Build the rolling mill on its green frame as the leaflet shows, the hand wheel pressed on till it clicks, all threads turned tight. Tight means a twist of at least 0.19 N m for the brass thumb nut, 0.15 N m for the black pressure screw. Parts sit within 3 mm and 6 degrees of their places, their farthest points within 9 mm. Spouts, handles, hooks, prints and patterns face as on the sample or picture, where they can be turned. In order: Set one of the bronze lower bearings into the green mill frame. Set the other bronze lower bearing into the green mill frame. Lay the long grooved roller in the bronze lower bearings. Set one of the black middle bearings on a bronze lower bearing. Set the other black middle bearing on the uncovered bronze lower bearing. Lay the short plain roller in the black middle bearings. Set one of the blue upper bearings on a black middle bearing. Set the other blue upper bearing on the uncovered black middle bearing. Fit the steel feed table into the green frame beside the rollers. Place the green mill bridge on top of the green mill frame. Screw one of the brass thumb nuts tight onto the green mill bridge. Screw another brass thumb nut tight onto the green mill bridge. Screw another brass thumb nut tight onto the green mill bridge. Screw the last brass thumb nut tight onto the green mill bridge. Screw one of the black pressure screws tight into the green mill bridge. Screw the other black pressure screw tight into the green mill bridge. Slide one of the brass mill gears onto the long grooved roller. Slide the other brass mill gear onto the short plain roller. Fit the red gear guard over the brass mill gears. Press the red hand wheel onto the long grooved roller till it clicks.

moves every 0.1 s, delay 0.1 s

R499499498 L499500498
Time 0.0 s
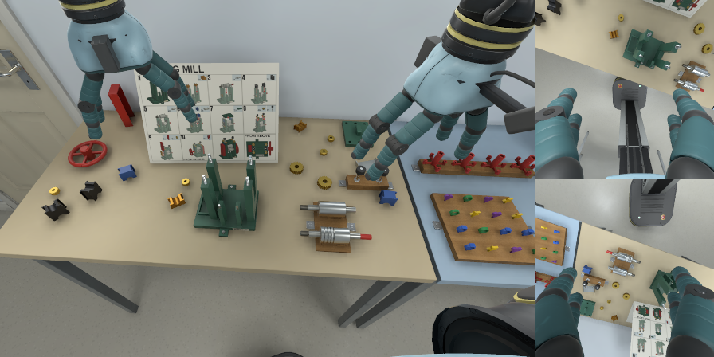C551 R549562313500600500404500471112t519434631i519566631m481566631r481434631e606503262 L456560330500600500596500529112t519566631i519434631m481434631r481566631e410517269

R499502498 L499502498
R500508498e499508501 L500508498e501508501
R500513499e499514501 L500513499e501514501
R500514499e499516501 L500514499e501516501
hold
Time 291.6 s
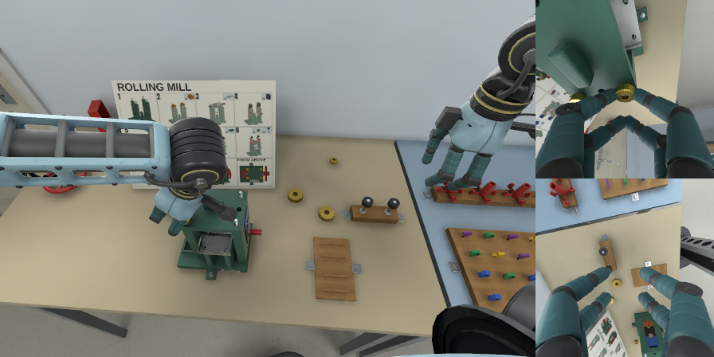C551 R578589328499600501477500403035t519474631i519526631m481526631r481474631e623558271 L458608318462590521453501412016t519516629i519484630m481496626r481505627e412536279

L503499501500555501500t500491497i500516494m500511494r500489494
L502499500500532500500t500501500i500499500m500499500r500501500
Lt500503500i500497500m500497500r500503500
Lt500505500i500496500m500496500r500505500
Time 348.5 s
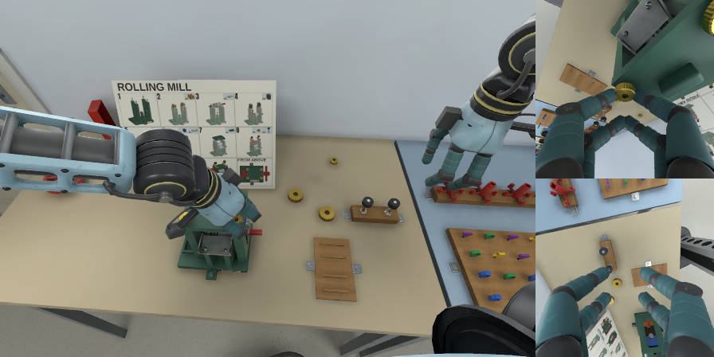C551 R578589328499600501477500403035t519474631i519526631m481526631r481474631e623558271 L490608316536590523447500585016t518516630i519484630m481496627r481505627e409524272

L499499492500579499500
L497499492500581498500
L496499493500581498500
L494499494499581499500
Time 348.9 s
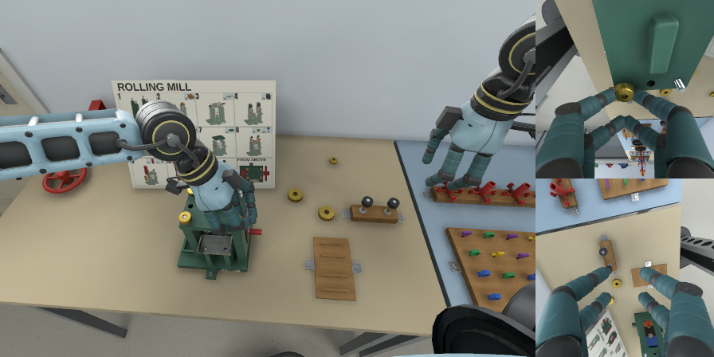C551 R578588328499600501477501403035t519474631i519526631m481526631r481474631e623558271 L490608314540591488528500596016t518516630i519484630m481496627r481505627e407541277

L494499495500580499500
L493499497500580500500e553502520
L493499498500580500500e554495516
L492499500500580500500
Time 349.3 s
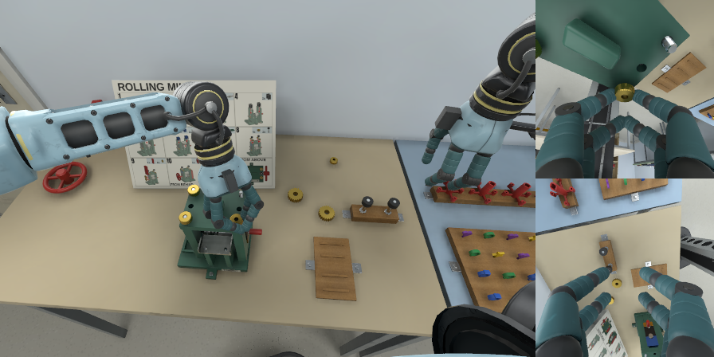C551 R578588328500600501477501403035t519474631i519526631m481526631r481474631e623558271 L488608311518590460591500540016t518516630i519484630m481496627r481505627e420546284

L493499501500580501500
L493499503500580501500
L494499504500580501500
L496499506500580501500
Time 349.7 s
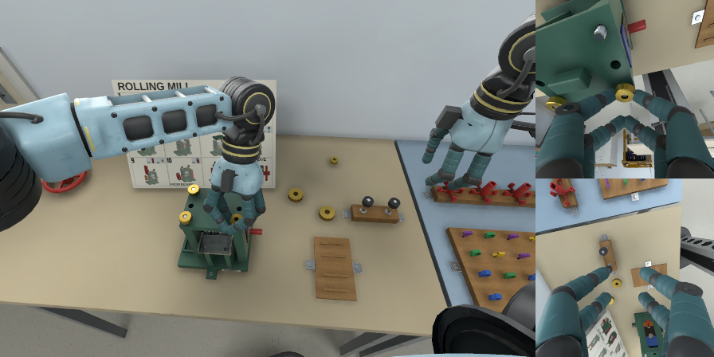C551 R578588328500600501477501403035t519474631i519526631m481526631r481474631e623558271 L485607311481590461590500456016t518516630i519484630m481496627r481505627e435544288

L497499506501580501500
L499499507501580501500e503482498
L500499507501580501500e493479496
L502499507500581501500
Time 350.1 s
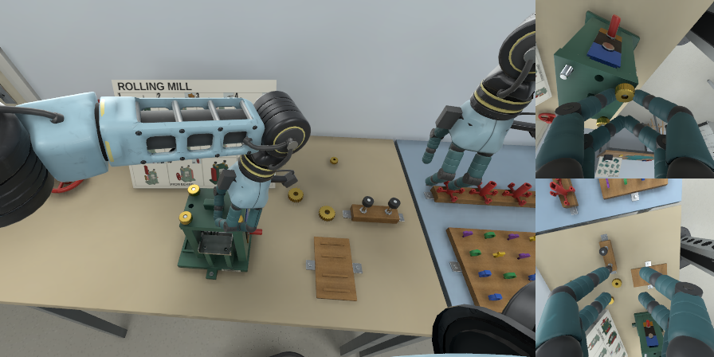C551 R578588328500600501477500403035t519474631i519526631m481526631r481474631e623558271 L483607314458590489525500403016t518516630i519484630m481496627r481505627e438541288

L504499506500581501500
L505499505500580501500
L506499504500580501500
L507499503501579500500t501469482i500544466m500533472r500467472
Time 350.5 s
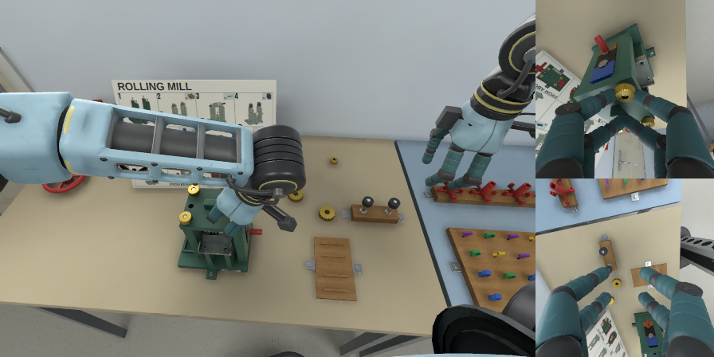C551 R578588328499600501477500403035t519474631i519526631m481526631r481474631e623558271 L483608317465590525442500419016t518516630i519484630m481496627r481505627e432535286

L506498501501563500500t500485494i500524489m500517490r500483490
L504498499501539500500t500501500i500499500m500499500r500501500
Lt499503500i500497500m500498500r500502500
Lt500504500i500496500m500496500r500504500
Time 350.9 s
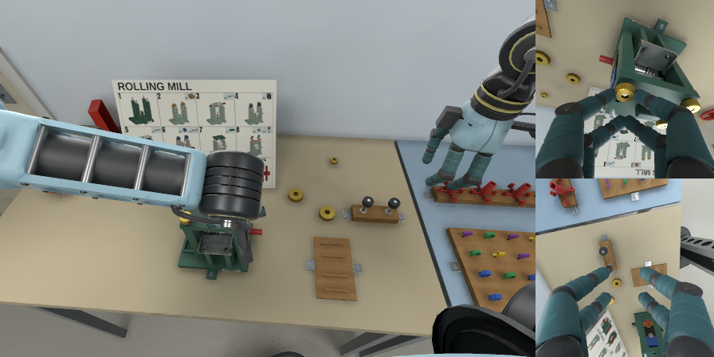C551 R578588328499600501477500403035t519474631i519526631m481526631r481474631e624558271 L486607318490590543403500478018t518517630i519483631m481494627r481506627e421532282

Lt500505500i500494500m500489502r500510502
Lt500506501i500496501m500487503r500513503
Lm500488503r500512503
Lt501500500i500499500m500492502r500508502
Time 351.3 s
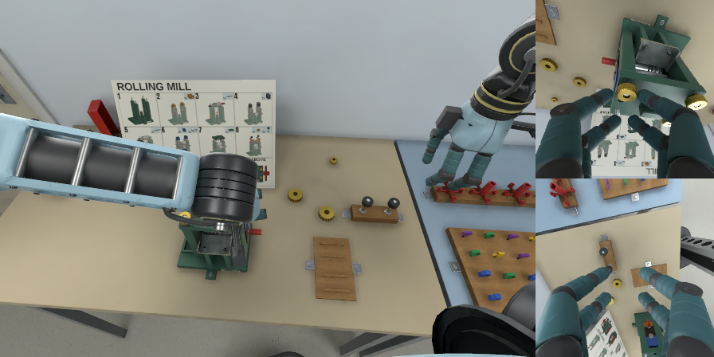C551 R578588328499600501477500403035t519474631i519526631m481526631r481474631e623558271 L486607318493590544401500483029t518523631i519478631m481485629r481514629e419532281

L498498499500483500500i500499500m500495501r500505501
L496496498500459500500
L495493496500438500500t500499500
L495492494500427500500
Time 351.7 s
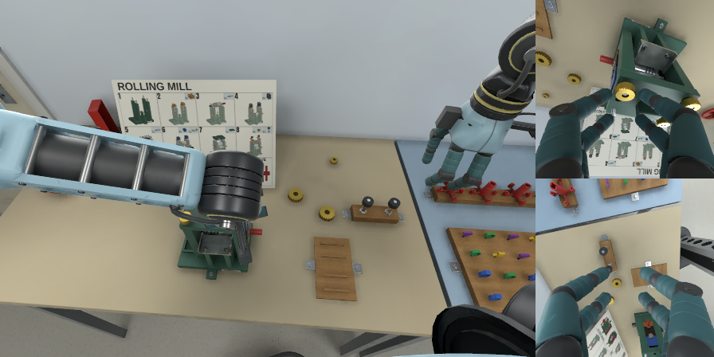C551 R578588328500600501477501403035t519474631i519526631m481526631r481474631e623558271 L485607318486590542405500468031t519524631i519477631m481478631r481522631e422532282

L496492493501423500500
L496495492501422500500r500501500
L497497491501422500500
L498499491500421500500
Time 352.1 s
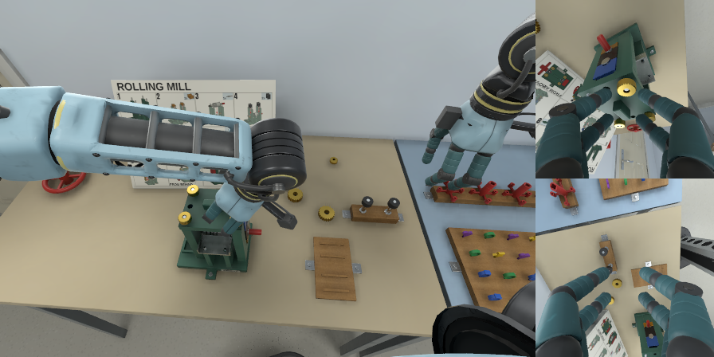C551 R578588328499600501477500403035t519474631i519526631m481526631r481474631e623558271 L483605316460590518459500409031t519523631i519477631m481477631r481523631e433535286

L500499491500421500500
L502500492500421500500
L503500492500421500500e497511502
L504500494500421501500e488510500
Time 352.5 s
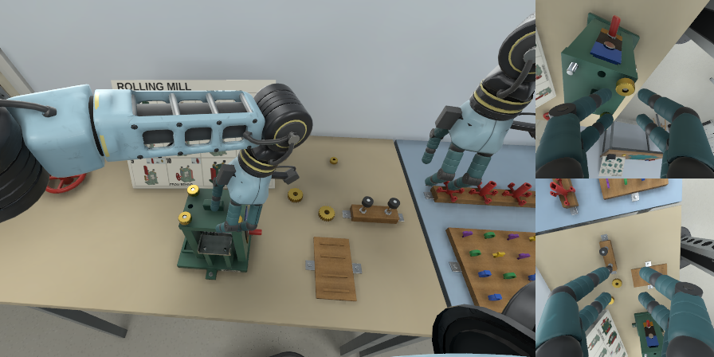C551 R578588328499600501477501403035t519474631i519526631m481526631r481474631e623558271 L483605313461590482543500410031t519523631i519477631m481477631r481523631e438540287

L504499495500421500500e476508498
L505499496500421500500e469507497
L506499498500421500500e460502492
L506499499500421500500
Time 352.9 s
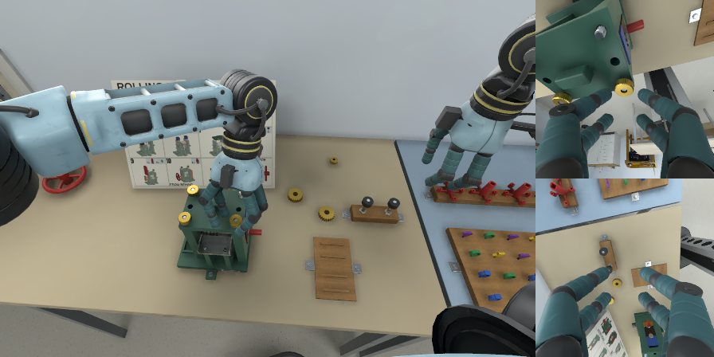C551 R578588328499600501477500403035t519474631i519526631m481526631r481474631e623558271 L485605311489590459597500474031t519523631i519477631m481477631r481524631e432543287

L506499500500421500500
L505499501500421499500
L504499503500420499500
L503498504500420498500
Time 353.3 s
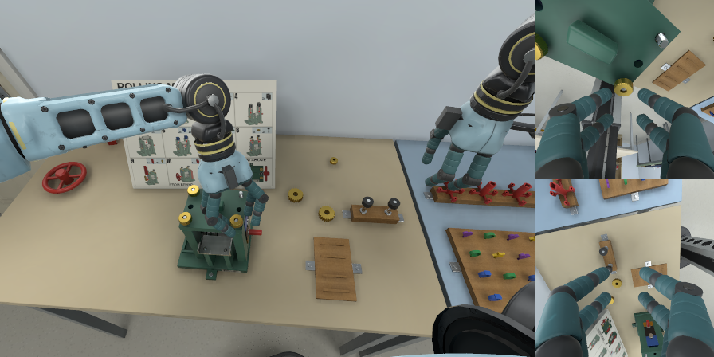C551 R578588328499600501477500403035t519474631i519526631m481526631r481474631e623558271 L489605312524591465582500557031t519523631i519477631m481477631r481524631e417542282

L502498505500420498500e468471475
L501498505500421498500e482460477
L500500504500423498500e500450482
L499502504500425497500e520440486
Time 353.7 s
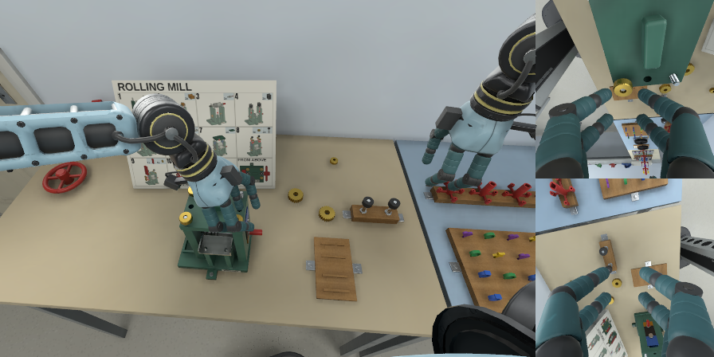C551 R578588328499600501477500403035t519474631i519526631m481526631r481474631e623558271 L490605315542591497509499600031t519523631i519477631m481477631r481524631e406534275

L498504503500427497500e541436490
L496506502500427498500e546450496
L495506501500436498500t500491500i500510500m500509500r500491500e536474503
L496503501501456498500t500494499i500510497m500509498r500491498e521492505
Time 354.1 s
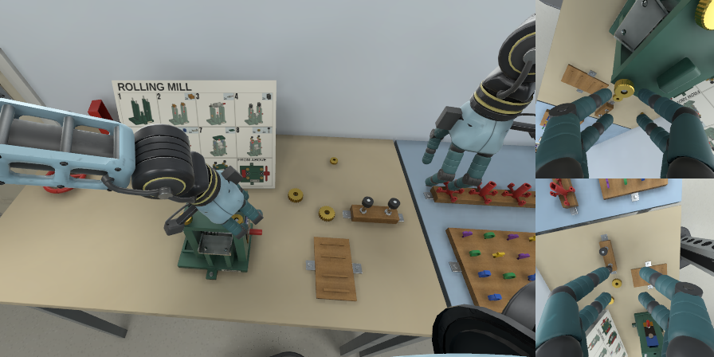C551 R578589328499600501477500403035t519474631i519526631m481526631r481474631e623558271 L489607317531590529434499575031t519523631i519477631m481477631r481524631e415515271

L497501501501476498500t500499500i500502500m500501500r500499500
L498500500i500500501m500504500r500496500
Li500499500r500498501
hold
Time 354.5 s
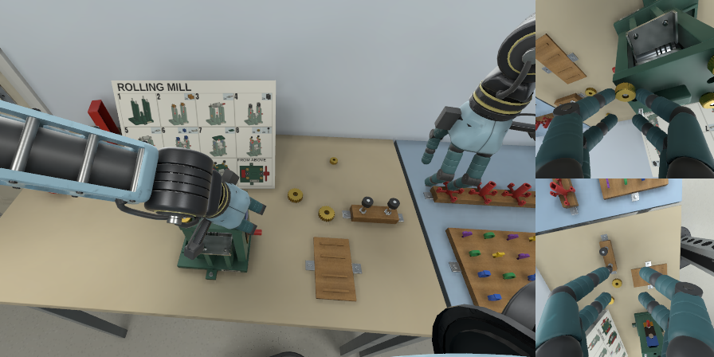C551 R578589328499600501477500403035t519474631i519526631m481526631r481474631e623558271 L488608318520590539411500545023t519520631i519481631m481483630r481518630e420513272

Lm500503500r500496500
Lt500486495i500523491m500519491r500480491
Lt500473486i500541475m500536475r500463475
Lt500466479i500548461m500541463r500459463
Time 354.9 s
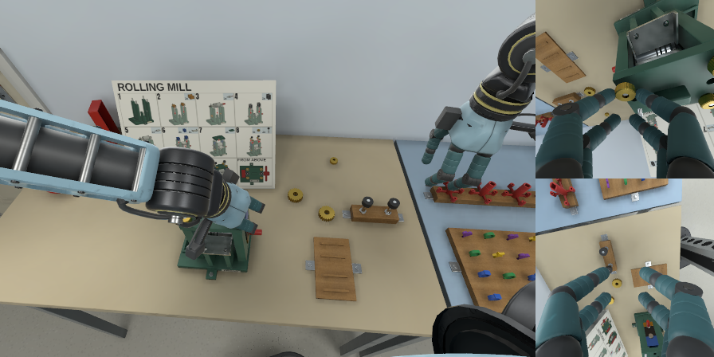C551 R578589328499600501477500403035t519474631i519526631m481526631r481474631e623558271 L488608318519590539410500545019t519518630i519483630m481490629r481511630e420513272

Lm500536468r500465468
Li500547461r500465468
hold
hold
L501499497500522500500
